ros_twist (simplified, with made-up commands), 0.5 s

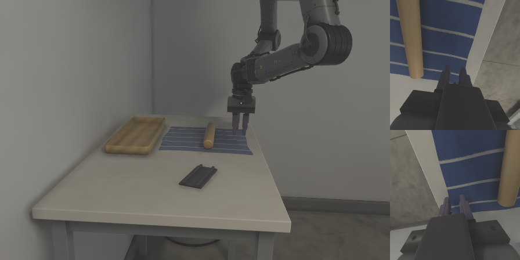R 114 -93 35, 0 0 -100, 100 -3 0, 24. L 136 71 57, 0 0 -100, -100 3 0, 24. Base. Camera 236 1229 374, 5 -96 -26, -100 -6 3

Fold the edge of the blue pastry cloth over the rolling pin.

right_twist: {linear: {x: 0.000, y: 0.004, z: -0.031}, angular: {x: 0.00, y: 0.00, z: 0.00}}
right_gripper: {position: 0.024}
left_twist: {linear: {x: -0.029, y: 0.017, z: -0.070}, angular: {x: 0.00, y: 0.00, z: 0.00}}
left_gripper: {position: 0.024}
cmd_vel: {linear: {x: 0.000, y: 0.000}, angular: {z: 0.000}}
